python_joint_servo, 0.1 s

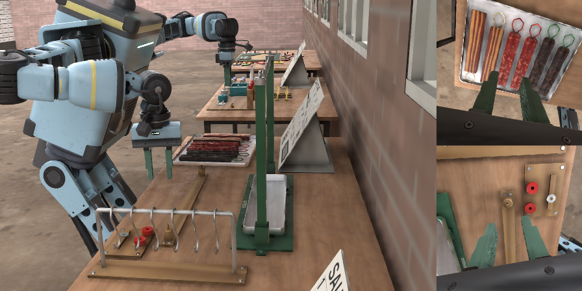R joints 118 99 -105 129 83 -82 109, 307 -457 190, 0 1 -100, -98 -18 0, 33. L joints 138 77 -111 129 96 -89 50, 367 355 272, 0 1 -100, 0 -100 -1, 30. Torso joints 437. Base. Camera 617 -1490 576, -15 95 -29, 99 15 -4
right.servo_j([2.055, 1.736, -1.831, 2.249, 1.454, -1.436, 1.909])
right.gripper.move(0.033)
left.servo_j([2.402, 1.352, -1.940, 2.249, 1.670, -1.562, 0.874])
left.gripper.move(0.030)
torso.move(0.437)
base.move(0.000, 0.000, 0.000)

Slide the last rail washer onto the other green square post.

right.servo_j([2.029, 1.832, -1.947, 2.315, 1.346, -1.343, 1.933])
left.servo_j([2.405, 1.351, -1.949, 2.248, 1.669, -1.559, 0.874])
torso.move(0.438)
